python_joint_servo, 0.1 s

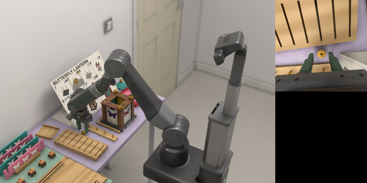R joints -16 47 85 0 48 -73, 574 83 34, 0 0 -100, 100 -1 0, 40. Torso joints 489. Base. Camera -444 1200 1378, 42 -69 -59, -85 -52 1
arm.servo_j([-0.285, 0.825, 1.484, 0.000, 0.830, -1.277])
arm.gripper.move(0.040)
torso.move(0.489)
base.move(0.000, 0.000, 0.000)

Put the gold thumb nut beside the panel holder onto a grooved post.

arm.servo_j([-0.285, 0.836, 1.483, 0.000, 0.820, -1.278])
